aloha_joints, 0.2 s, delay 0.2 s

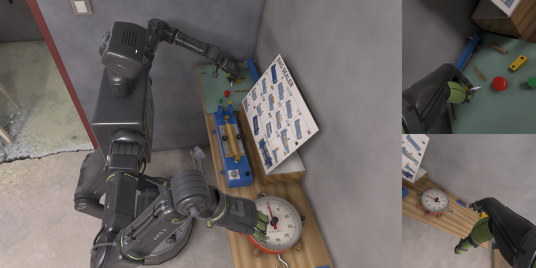R joints -9 99 62 93 97 -105 12, 342 -477 428, 0 0 -100, 100 0 0, 96, tips 15 -12 123, 21 106 124, 4 106 125, -13 107 122, -28 104 102. L joints 65 81 -79 106 51 -47 27, 485 445 52, 7 25 -96, -99 15 -3, 0, tips 15 -40 125, 16 -56 126, 7 -44 67, -10 -41 59, -22 -40 54. Torso joints 426. Base. Camera 232 -730 1095, 5 62 -79, 100 -5 3
[1.142, 1.420, -1.382, 1.855, 0.893, -0.821, 0.478, 0.00, 0.015, -0.040, 0.125, 0.016, -0.056, 0.126, 0.007, -0.044, 0.067, -0.010, -0.041, 0.059, -0.022, -0.040, 0.054, -0.162, 1.726, 1.084, 1.631, 1.698, -1.832, 0.202, 1.00, 0.015, -0.012, 0.123, 0.021, 0.106, 0.124, 0.004, 0.106, 0.125, -0.013, 0.107, 0.122, -0.028, 0.104, 0.102, 0.426, 0.000, 0.000, 0.000]

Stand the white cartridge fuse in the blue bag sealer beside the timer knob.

[1.089, 1.432, -1.406, 1.998, 0.521, -0.913, 0.557, 0.00, 0.016, -0.048, 0.122, 0.017, -0.049, 0.123, 0.007, -0.044, 0.066, -0.010, -0.041, 0.059, -0.021, -0.040, 0.053, -0.162, 1.726, 1.084, 1.631, 1.698, -1.832, 0.202, 1.00, 0.015, -0.012, 0.123, 0.021, 0.106, 0.124, 0.004, 0.106, 0.125, -0.013, 0.107, 0.122, -0.028, 0.104, 0.102, 0.426, 0.000, 0.000, 0.000]
